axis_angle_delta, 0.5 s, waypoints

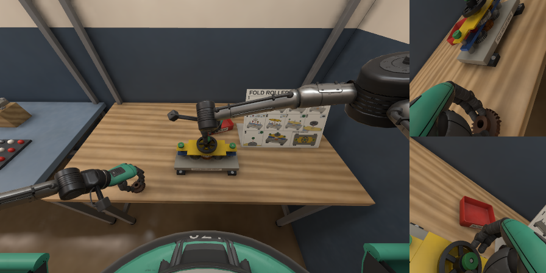R 464 -9 183, 0 -1 -100, 99 -17 0, 35, tips 15 21 124, 24 72 126, 7 72 126, -10 40 63, -21 39 56. L 311 277 63, 0 0 -100, -81 59 0, 20, tips 15 -28 124, 24 -63 125, 6 -63 126, -10 -43 56, -22 -41 51. Base. Head 0 47. Camera 90 0 604, 66 0 -75, 0 -100 0

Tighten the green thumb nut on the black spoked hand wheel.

right position: -0.1 -0.2 -0.1; rotation: 0.00 0.01 1.00 55.9; gripper: 3.5; thumb: 0.0 0.0 0.0; index: -0.1 0.0 0.0; middle: 0.0 0.1 0.0; ring: 0.0 0.0 0.3; little: 0.0 0.0 0.3
left position: 0.0 0.0 0.0; gripper: 0.5; thumb: 0.1 -1.3 -0.4; index: 0.0 0.7 -0.2; middle: 0.1 0.6 -0.2; ring: 0.0 0.0 0.0; little: 0.0 0.0 0.0
base: 0.0 0.0 0.0
head: 0.0 -0.1
